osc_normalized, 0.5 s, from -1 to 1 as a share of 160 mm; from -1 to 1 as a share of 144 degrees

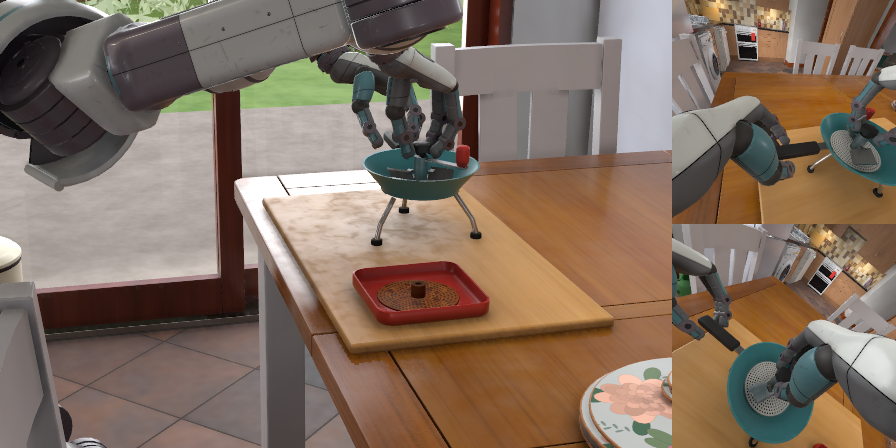R 663 -262 937, 0 1 -100, 97 -24 0, 21, tips 22 37 153, 34 79 155, 9 79 154. L 742 -100 901, -25 -56 -79, -91 41 0, 30, tips 21 -33 153, 30 -83 155, 6 -83 155. Camera -465 -1500 1406, 58 74 -34, 79 -61 1

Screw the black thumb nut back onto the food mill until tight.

[0.010, 0.008, 0.006, 0.004, 0.000, -0.402, 0.89, 0.000, 0.000, 0.000, 0.000, 0.000, 0.000, 0.000, 0.000, 0.000, 0.000, 0.000, 0.000, 0.000, 0.000, 0.000, 0.50, 0.000, 0.000, 0.000, 0.000, 0.000, 0.000, 0.000, 0.000, 0.000]
